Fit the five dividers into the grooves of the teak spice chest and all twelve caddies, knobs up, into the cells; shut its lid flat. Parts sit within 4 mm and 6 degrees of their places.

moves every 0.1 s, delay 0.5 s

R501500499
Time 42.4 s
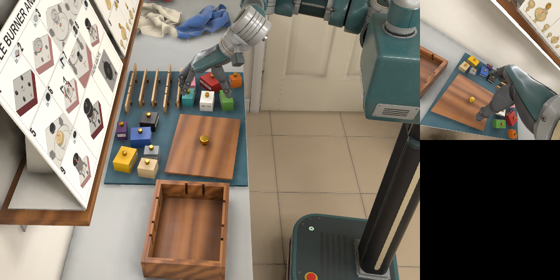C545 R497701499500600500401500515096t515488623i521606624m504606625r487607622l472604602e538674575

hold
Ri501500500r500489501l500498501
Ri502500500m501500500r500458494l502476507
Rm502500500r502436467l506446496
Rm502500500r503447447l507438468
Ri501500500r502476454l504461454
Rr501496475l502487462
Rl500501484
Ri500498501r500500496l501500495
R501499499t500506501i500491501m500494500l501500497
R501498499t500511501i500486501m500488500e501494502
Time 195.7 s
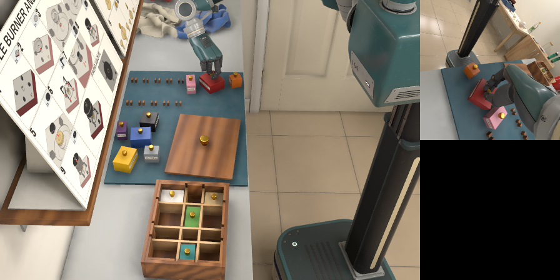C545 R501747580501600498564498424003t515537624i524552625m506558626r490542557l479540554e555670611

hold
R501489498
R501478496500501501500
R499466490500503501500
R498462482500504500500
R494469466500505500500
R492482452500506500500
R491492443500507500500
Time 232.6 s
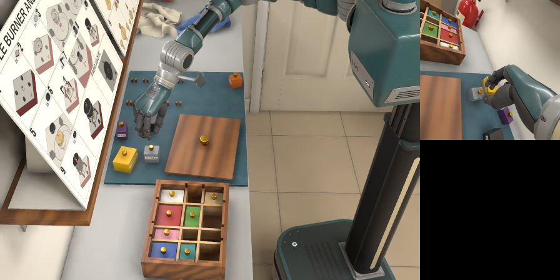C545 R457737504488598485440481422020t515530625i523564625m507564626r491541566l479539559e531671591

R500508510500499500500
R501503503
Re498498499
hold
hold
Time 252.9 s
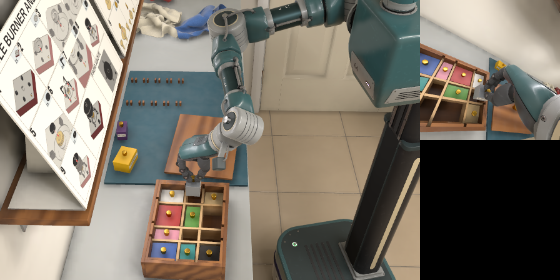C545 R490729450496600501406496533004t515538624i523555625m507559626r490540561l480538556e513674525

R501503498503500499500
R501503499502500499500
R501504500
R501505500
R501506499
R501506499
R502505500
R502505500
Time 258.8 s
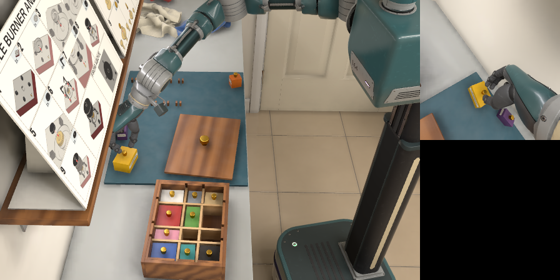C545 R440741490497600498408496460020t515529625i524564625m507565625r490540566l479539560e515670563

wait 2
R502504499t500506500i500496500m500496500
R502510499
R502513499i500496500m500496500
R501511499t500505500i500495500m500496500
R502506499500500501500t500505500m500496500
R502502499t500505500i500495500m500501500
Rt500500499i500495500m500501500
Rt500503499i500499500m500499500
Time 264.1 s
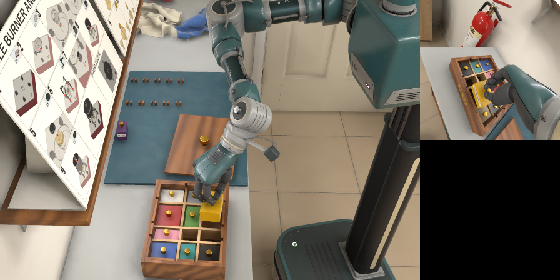C545 R502729434497600497418496443004t515539624i524555625m506560625r491540561l480538557e511669532

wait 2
R501501500501497501500
R502503500501493503500
R503504500500492503500
R503504500500495502500
R501503500
R501504500
R501505499
R501506499
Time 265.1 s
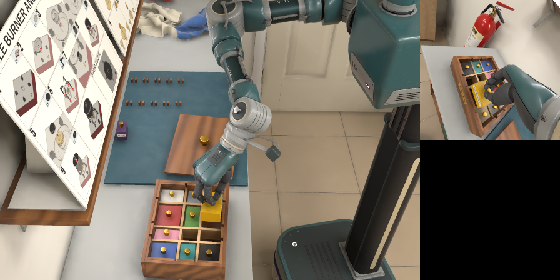C545 R502730435494600497422494437004t515539624i524555625m506560625r491540561l480538557e511669533

R501506499
R501506500e501502498
R502506500e501501498
R502506499e501502498
R502506499e501505499
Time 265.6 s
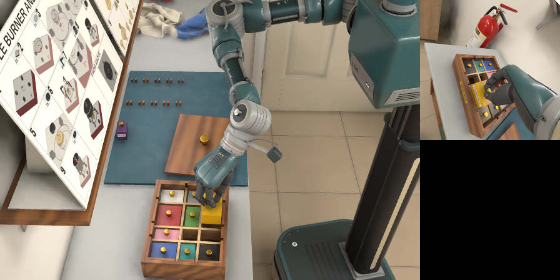C545 R502732435494600497423493436004t515539624i524555625m506560625r491540561l480538557e511671534

R501505500e500502501
R501505500
R501505500
R501506499
R501506499
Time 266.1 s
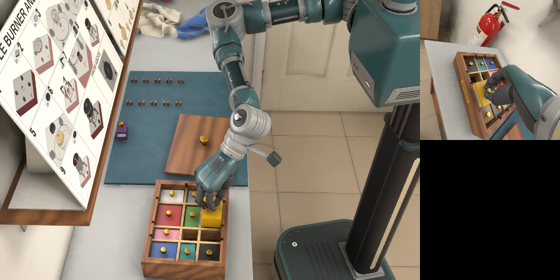C545 R502736435494600497423494436004t515539624i524555625m506560625r491540561l480538557e512672533

R501506499
R501506499
R501506500
R502506500
R501505500
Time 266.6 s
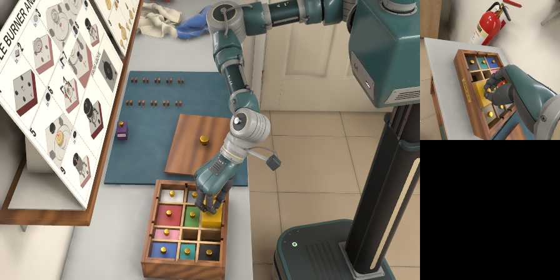C545 R502739435494600497423493436004t515539624i524555625m506560625r491540561l480538557e512674533

R501505499
R501506499
R502506499
R501505500
hold
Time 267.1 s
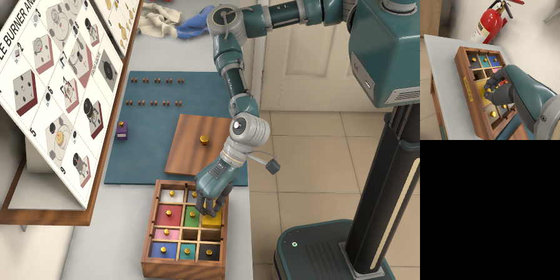C545 R502742435494600497423493436004t515539624i524555625m506560625r491540561l480538557e512676533

R501501500
hold
hold
R501499499t501509497l500499501
R501498499t500504499i500499500m500497499
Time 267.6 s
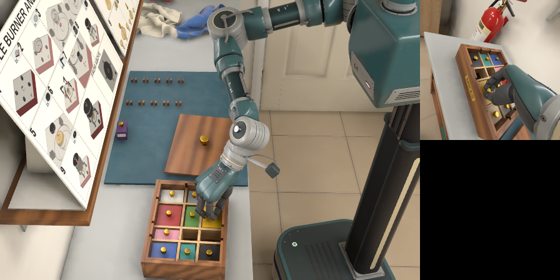C545 R502745435494600497423494436004t515539624i524555625m506560625r491540561l480538557e513677533

R501496499t500499500i500501500m500501500l500501500
R501493499i500501500l500501499
R501484500t500498500i500502500m500502500
R501476505500498500500t500498500i500502500m500502500e496483508
R504477522500494500500t500493500i500507500m500506500r500500502l500500501e496481526
R505485541500490500500t500493500m500504500e498481547
R507493554500486499500i500505500m500501500
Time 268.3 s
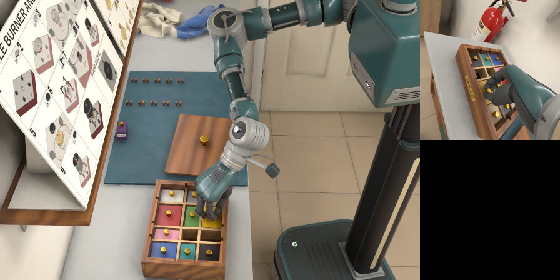C545 R502744435494600497423493436006t515538625i524556625m506561626r491540561l480537557e513677533

R508498558500483499500r500500502l500500501
R509501560501482499500i500501500
R509501559501481499500t500499500r499500502l500501501e519481563
R508500557500480499500r499500502e522473557
R507501555500480499500l500501501
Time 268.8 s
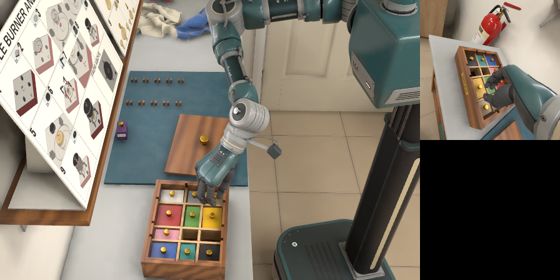C545 R503736445494600497430493429018t515531624i524562625m506566626r491540562l479538557e512669549

R507501553501480499500
R507501549501481499500e524473535
R506500544501482499500l500500501e522476528
R505501539500484500500e521484524
R504501537500485500500e525501528
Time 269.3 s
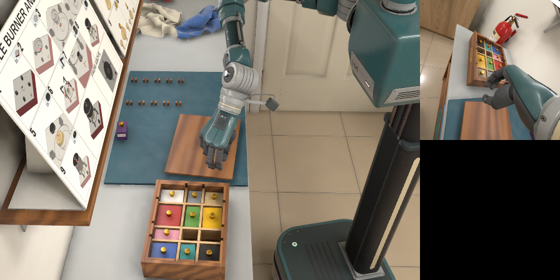C545 R507736472495600496453494412020t515530624i524564625m506565626r490540565l479538558e519662574

R505501541501484500500e533519535
R507501547501481499500e536524534
R508500550501479499500
R507500550501478499500
R507501550501478500500
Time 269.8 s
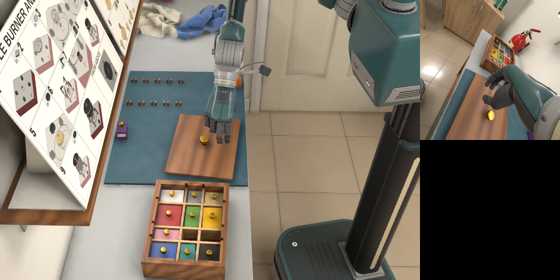C545 R510736498497600495485494401020t515529624i524564625m506565626r490540566l478539560e534650595

R507501551501479500500
R507501552501479500500
R507501554501479499500
R507501556501479499500
R507501557502480500500
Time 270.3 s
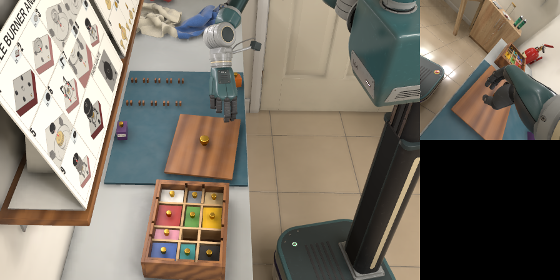C545 R513736522499600495518496402020t515529624i524564625m506565626r490540566l478539560e551658609

R508501558502480500500
R508501558502481500500
R507502556502483499500
R506504551502486499500
R505509538502490500500
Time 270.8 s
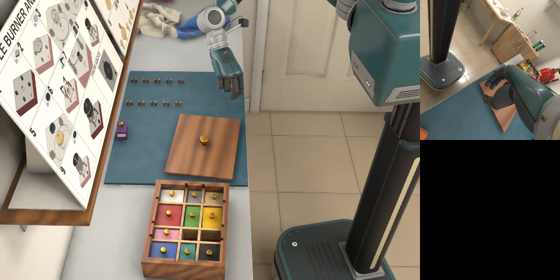C545 R516737550500600495551496414020t515529624i524564625m506565626r490540566l478539560e562659615

R504512525502493500500
R503509512502496500500
R501504504
hold
hold
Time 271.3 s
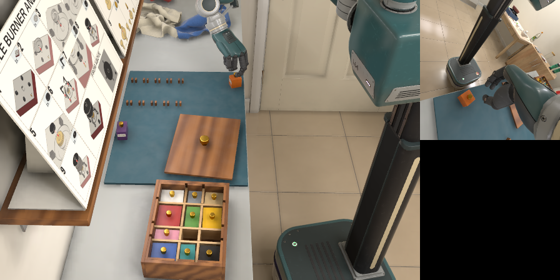C545 R519738577501600497573497431020t515529624i524564625m506565626r490540566l478539560e568659617

hold
hold
hold
hold
R501505500t500505500i500496500m500494499
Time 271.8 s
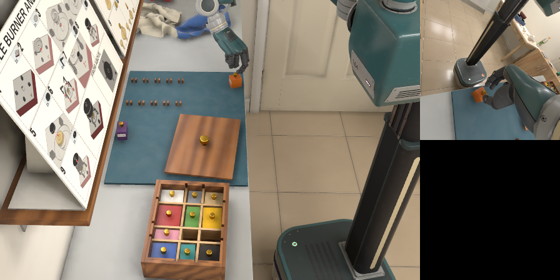C545 R520742582501600498576498435020t515529624i524564625m506565626r490540566l478539560e568660617

R501510500
R501512500t500505500i500496500
R501510499t500505500i500496500m500496500
R501507500500501500500t500504500i500496500m500496500
Rt500505500i500495500
Rt500499500i500495500m500501500
Rt500506498i499499499m500498499l501500499
Rt501511496i498497498m500496498r500501498l501501498
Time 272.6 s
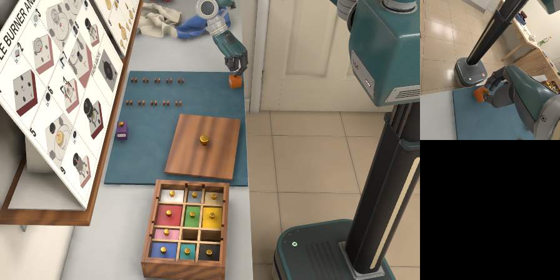C545 R520745582501600498576498435011t515534624i524560625m506559625r490540566l478539560e566660617

Rt501512496m500495498r500500497l501500497
Rt501510497l501500497
Ri499496499r500500497l501500497
Rr500500497
Rl501499500
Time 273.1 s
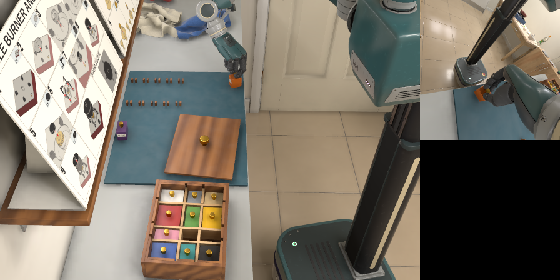C545 R520747582501600498575498434007t515535625i524556626m506558625r490540566l479539560e566661616

Ri499495498
hold
Rl501499501
hold
Rl501499501
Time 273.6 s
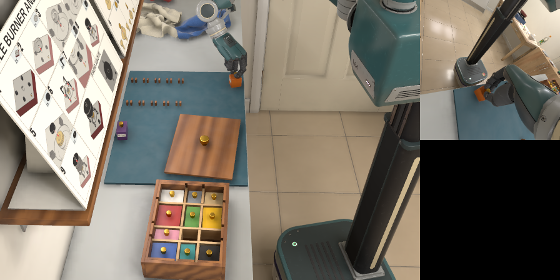C545 R520747582501600498575498434005t516538624i523558625m506558625r490540561l479539555e566661616

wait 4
R501489496
R500479492
R497470481500501500500
R495469470500502500500
R492473457500502500500
R490479449500503500500
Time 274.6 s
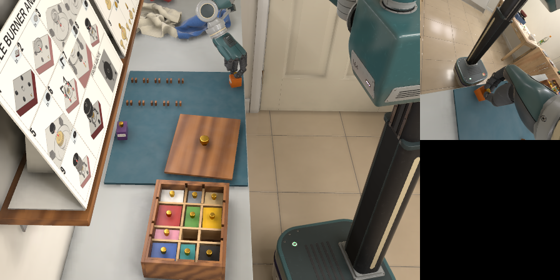C545 R520746582501600498575498434005t515538624i523557625m506558625r490540561l480537557e566660617

R489488443499503500500
R489494442499504500500e470499486
R490497441500504500500e466498482
R490497441500504501500e466497480
R490497441500504501500
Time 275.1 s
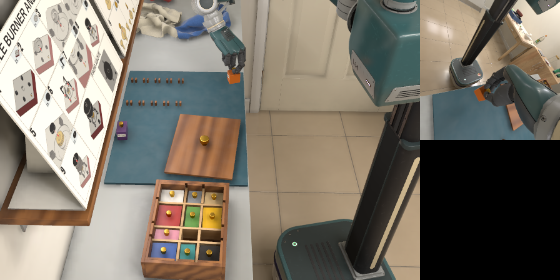C545 R517733568501600498574498432005t515538624i523557625m506558625r490540561l480537557e565659616

R490497442499504501500
R490498442499504500500
R490498442499504500500
R489497441500504500500e467499466
R490497441499504501500e469498464
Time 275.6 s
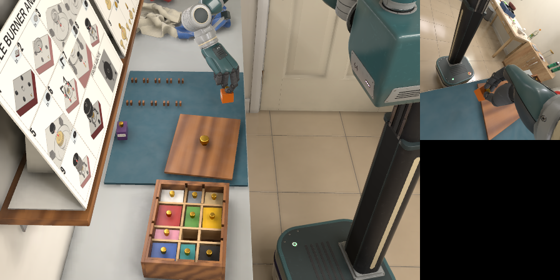C545 R510730536501600498569498427005t515538624i523557625m506558625r490540561l480537557e546659606

R490497441499504501500
R490498442499504501500
R489497442500505500500
R490497441500505500500e477502455
R490497441500504501500e480499454
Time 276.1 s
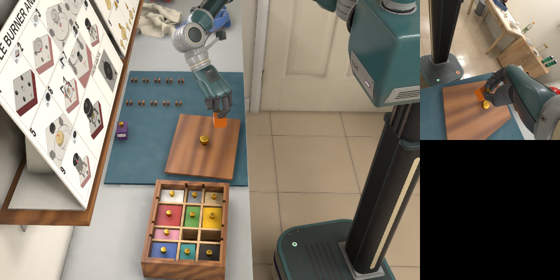C545 R504729507501600498564497423005t515538624i523557625m506558625r490540561l480537557e529659589

R490497441499504501500e482501450
R490497442499504501500e485502449
R490498442500504501500e488503447
R490498442500503501500e492505447
R490496441499504501500e495504445
